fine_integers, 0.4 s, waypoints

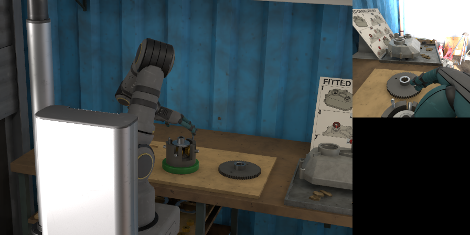R 498 8 149, 67 -15 -72, -24 -97 -2, 81, tips 13 -10 103, 20 88 105, 5 89 105. Base. Camera -1179 -529 760, 90 30 -31, 32 -95 2
49794,751,14889,28258,-3597,11394,8060,1274,-1017,10335,2004,8827,10462,520,8920,10505,0,0,0

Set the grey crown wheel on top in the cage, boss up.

50691,-3522,15368,28037,3454,8370,5348,1293,812,10448,1987,7284,10540,516,7281,10512,7,-25,-2
